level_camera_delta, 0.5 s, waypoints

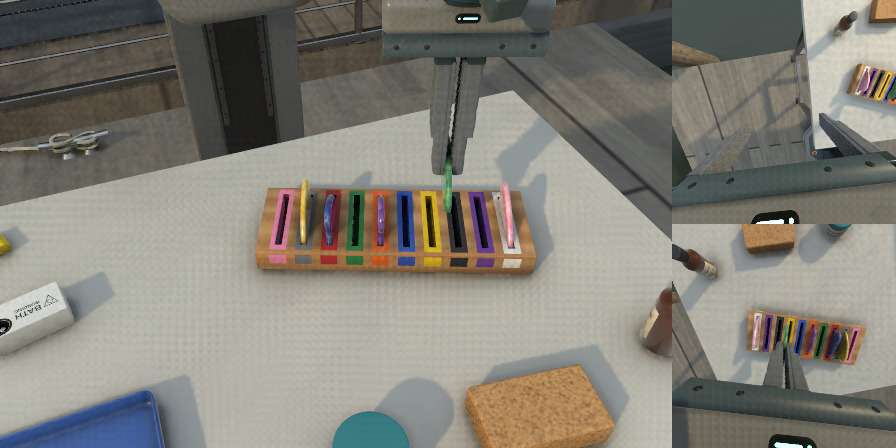R 96 361 459, 1 100 -1, -100 1 5, 5. L 405 237 575, 0 100 0, -95 0 -32, 128. Camera 1307, -2 70 72, 100 3 0

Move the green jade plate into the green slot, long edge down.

R413516505500500501495 L499499500500500500500
